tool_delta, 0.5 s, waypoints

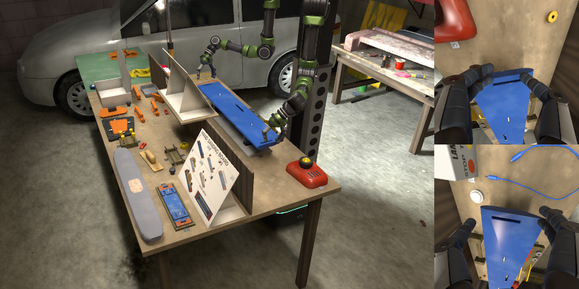R -89 991 2387, -7 98 -16, 80 15 57, 108, tips 0 -63 146, 12 62 147, -12 62 147. L 265 1002 1587, -17 98 5, -96 -16 -23, 44, tips 0 32 145, 12 -30 146, -12 -30 146. Base. Camera 1154, -1 54 84, 100 1 0

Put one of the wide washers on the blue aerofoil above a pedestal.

R381488448491500473462t500522495i500480497m500481498 L500500500500500500501t500501500i500500500m500501500
